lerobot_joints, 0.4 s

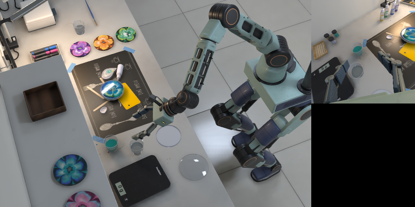R joints 19 42 48 100 -98 50 -76, 705 54 135, 68 -28 -68, -37 -93 0, 95. Torso joints 236. Camera 975 1023 1732, -20 -54 -82, -93 37 -2
{"j1.pos": 19.4, "j2.pos": 41.7, "j3.pos": 47.8, "j4.pos": 100.4, "j5.pos": -97.5, "j6.pos": 50.5, "j7.pos": -75.7, "grip.pos": 69, "t1.pos": 235.8}

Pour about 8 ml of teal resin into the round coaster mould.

{"j1.pos": 16.2, "j2.pos": 49.5, "j3.pos": 44.8, "j4.pos": 92.7, "j5.pos": -101.8, "j6.pos": 49.8, "j7.pos": -76.1, "grip.pos": 69, "t1.pos": 235.6}
